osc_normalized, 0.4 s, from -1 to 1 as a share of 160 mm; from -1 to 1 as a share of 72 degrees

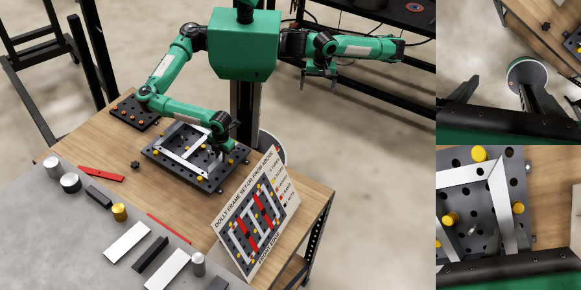R 605 -27 93, 1 0 -100, 46 89 0, 25. L 382 335 331, 0 0 -100, 0 -100 0, 110. Base. Camera 1726 176 1411, -67 -13 -74, -16 99 -3

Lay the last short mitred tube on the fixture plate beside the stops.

[0.004, -0.011, -0.002, 0.000, 0.000, 0.000, 1.00, 0.000, 0.000, 0.000, 0.000, 0.000, 0.000, -1.00, 0.000, 0.000, 0.000]
